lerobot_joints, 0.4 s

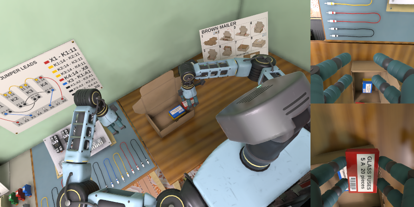R joints 80 34 -81 97 -98 95 71, 478 -109 113, 0 0 -100, -99 15 0, 40, tips 19 -28 131, 19 29 131, -19 29 131, -19 -28 131. L joints 90 57 -68 96 -82 106 42, 483 266 251, 0 -13 -99, 100 2 0, 30, tips 19 23 131, 19 -23 131, -19 -23 131, -19 23 130. Torso joints 662. Base. Camera 3 222 888, 59 -18 -79, -50 -85 -18
{"right_j1.pos": 80.2, "right_j2.pos": 33.7, "right_j3.pos": -80.7, "right_j4.pos": 97.2, "right_j5.pos": -97.6, "right_j6.pos": 95.0, "right_j7.pos": 70.9, "right_grip.pos": 36, "right_thumb_x.pos": 18.8, "right_thumb_y.pos": -27.8, "right_thumb_z.pos": 130.8, "right_index_x.pos": 18.6, "right_index_y.pos": 28.6, "right_index_z.pos": 131.0, "right_middle_x.pos": -18.6, "right_middle_y.pos": 28.6, "right_middle_z.pos": 130.9, "right_ring_x.pos": -18.6, "right_ring_y.pos": -27.9, "right_ring_z.pos": 130.9, "left_j1.pos": 89.8, "left_j2.pos": 57.2, "left_j3.pos": -68.5, "left_j4.pos": 96.0, "left_j5.pos": -81.9, "left_j6.pos": 106.0, "left_j7.pos": 42.3, "left_grip.pos": 27, "left_thumb_x.pos": 18.6, "left_thumb_y.pos": 23.2, "left_thumb_z.pos": 130.7, "left_index_x.pos": 18.6, "left_index_y.pos": -23.3, "left_index_z.pos": 130.6, "left_middle_x.pos": -18.6, "left_middle_y.pos": -23.0, "left_middle_z.pos": 131.0, "left_ring_x.pos": -18.6, "left_ring_y.pos": 22.7, "left_ring_z.pos": 130.4, "t1.pos": 661.7, "forward.pos": 0.0, "left.pos": 0.0, "turn_left.pos": 0.0}

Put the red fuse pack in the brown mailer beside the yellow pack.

{"right_j1.pos": 82.4, "right_j2.pos": 6.7, "right_j3.pos": -82.7, "right_j4.pos": 70.1, "right_j5.pos": -99.5, "right_j6.pos": 93.2, "right_j7.pos": 62.7, "right_grip.pos": 23, "right_thumb_x.pos": 18.8, "right_thumb_y.pos": -22.4, "right_thumb_z.pos": 129.7, "right_index_x.pos": 18.6, "right_index_y.pos": 19.5, "right_index_z.pos": 129.1, "right_middle_x.pos": -18.6, "right_middle_y.pos": 19.6, "right_middle_z.pos": 129.0, "right_ring_x.pos": -18.6, "right_ring_y.pos": -19.2, "right_ring_z.pos": 129.1, "left_j1.pos": 89.8, "left_j2.pos": 57.3, "left_j3.pos": -68.4, "left_j4.pos": 96.0, "left_j5.pos": -81.8, "left_j6.pos": 106.0, "left_j7.pos": 42.3, "left_grip.pos": 27, "left_thumb_x.pos": 18.7, "left_thumb_y.pos": 23.2, "left_thumb_z.pos": 130.7, "left_index_x.pos": 18.6, "left_index_y.pos": -23.3, "left_index_z.pos": 130.7, "left_middle_x.pos": -18.6, "left_middle_y.pos": -22.6, "left_middle_z.pos": 131.0, "left_ring_x.pos": -18.6, "left_ring_y.pos": 22.6, "left_ring_z.pos": 130.2, "t1.pos": 661.6, "forward.pos": 0.0, "left.pos": 0.0, "turn_left.pos": 0.0}
